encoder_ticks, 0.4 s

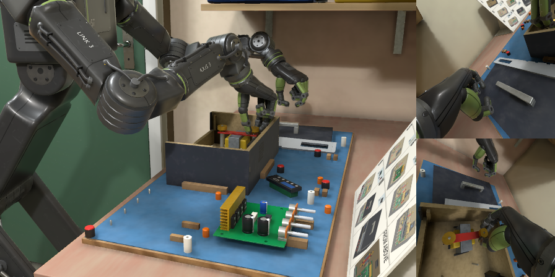R joints 46 24 -59 103 39 -70 21, 476 1 92, 0 1 -100, 74 67 1, 18, tips 14 30 125, 24 63 126, 6 63 126, -10 40 63, -21 39 57. L joints 34 37 -26 82 66 -59 -29, 582 240 86, 13 -12 -98, -75 63 -17, 11, tips 18 -28 106, 18 -66 108, 6 -43 74, -10 -40 66, -22 -39 60. Torso joints 444. Base. Camera 500 -1087 390, -12 95 -29, 99 12 -1
2568,2316,1374,3216,2492,1252,2290,18,14,30,125,24,63,126,6,63,126,-10,40,63,-21,39,57,2438,2465,1758,2977,2798,1378,1719,11,18,-28,106,18,-66,108,6,-43,74,-10,-40,66,-22,-39,60,444,0,0,2048

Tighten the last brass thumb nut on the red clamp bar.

2639,2330,1348,3105,2796,1318,1865,35,15,22,125,24,71,126,6,72,126,-10,40,65,-21,39,59,2439,2465,1758,2975,2798,1378,1719,11,18,-28,106,18,-66,108,6,-43,75,-10,-40,66,-21,-39,60,444,0,0,2048
